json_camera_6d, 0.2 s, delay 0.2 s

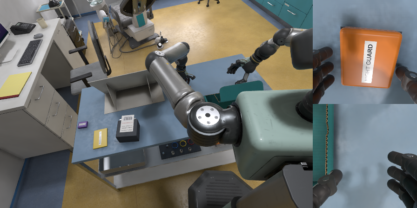R 474 -163 1023, -34 48 81, -20 -88 44, 65, tips 0 -42 145, 23 41 146, 0 40 147, -23 41 146. L 175 -124 1179, 13 60 79, -58 69 -43, 90, tips 0 55 145, 23 -53 147, 0 -53 147, -23 -53 147. Base. Camera 893, -13 -61 -78
{"right": {"position": [0.474, -0.163, 1.023], "rotation": [-0.921, 0.013, -0.390, -0.198, -0.876, 0.439], "gripper": 0.065, "thumb": [0.000, -0.042, 0.145], "index": [0.023, 0.041, 0.146], "middle": [0.000, 0.040, 0.147], "ring": [-0.023, 0.041, 0.146]}, "left": {"position": [0.175, -0.124, 1.179], "rotation": [0.801, 0.404, -0.441, -0.583, 0.690, -0.428], "gripper": 0.090, "thumb": [0.000, 0.055, 0.145], "index": [0.023, -0.053, 0.147], "middle": [0.000, -0.053, 0.147], "ring": [-0.023, -0.053, 0.147]}, "base": [0.000, 0.000, 0.000]}

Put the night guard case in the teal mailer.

{"right": {"position": [0.474, -0.163, 1.023], "rotation": [-0.921, 0.012, -0.390, -0.198, -0.876, 0.439], "gripper": 0.066, "thumb": [0.000, -0.043, 0.146], "index": [0.023, 0.039, 0.146], "middle": [0.000, 0.040, 0.147], "ring": [-0.023, 0.040, 0.146]}, "left": {"position": [0.175, -0.124, 1.179], "rotation": [0.801, 0.404, -0.441, -0.583, 0.690, -0.428], "gripper": 0.068, "thumb": [0.000, 0.046, 0.145], "index": [0.023, -0.039, 0.147], "middle": [0.000, -0.039, 0.147], "ring": [-0.023, -0.039, 0.147]}, "base": [0.000, 0.000, 0.000]}
